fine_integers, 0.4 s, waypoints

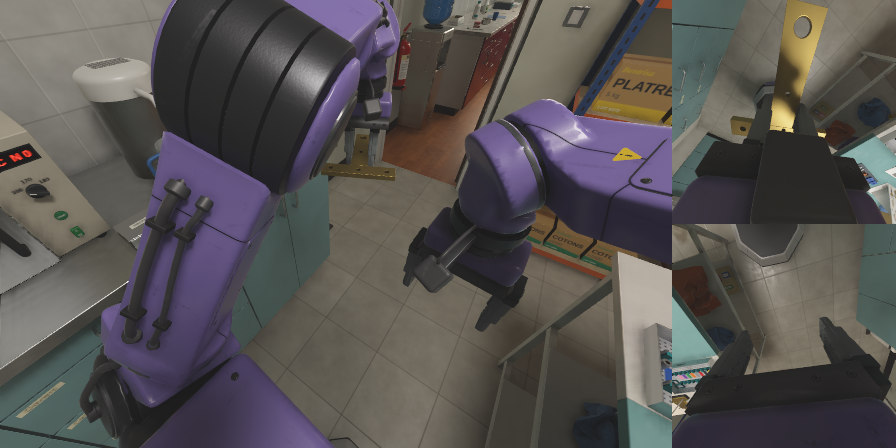R 354 54 280, 0 0 -100, 0 100 0, 94. L 521 319 316, 0 0 -100, 51 -86 0, 34. Base. Head 39 45. Camera 113 52 605, 55 45 -71, 63 -78 0
35448,5413,27973,1,-31416,2,9400,52092,31914,31578,30290,8323,-30,3364,0,0,0,6829,7832

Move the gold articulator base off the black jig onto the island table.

35458,5384,27970,-1,-31416,-3,9400,52098,31891,31646,30293,8324,-30,2554,13172,-19,-29,6828,7832
